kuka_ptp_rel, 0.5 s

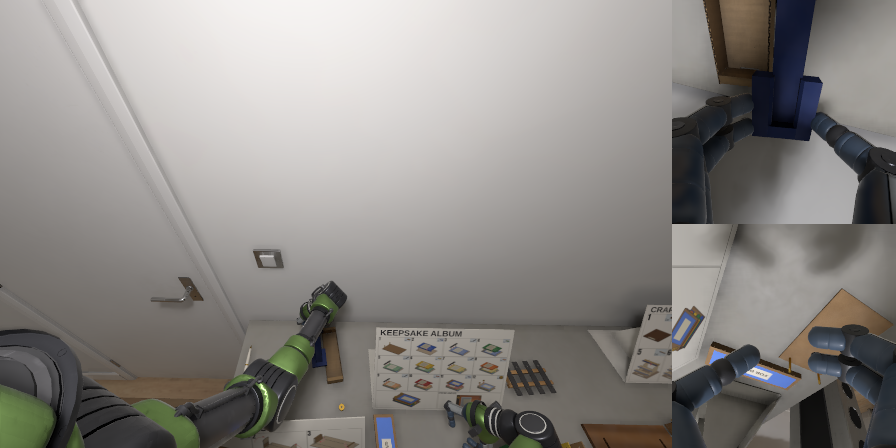R joints 37 -14 97 45 -91 99, 326 -290 108, -13 22 -97, -68 -73 -7, 36, tips 0 -27 130, 12 26 130, -12 26 131. L joints -12 20 56 -36 -91 -51, 573 192 91, 16 2 -99, -34 94 -4, 46, tips 0 31 145, 12 -32 147, -12 -32 147. Torso joints 831. Base. Camera 116 17 1043, 72 15 -67, 20 -98 0

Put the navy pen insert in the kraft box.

R: PTP_REL {A1 -0.09, A2 0.02, A3 -0.01, A4 -0.01, A5 0.06, A6 0.08}
R: GRIP(36.0)
L: PTP_REL {A1 -4.42, A2 -1.58, A3 2.40, A4 3.79, A5 2.16, A6 5.50}
L: GRIP(31.3)
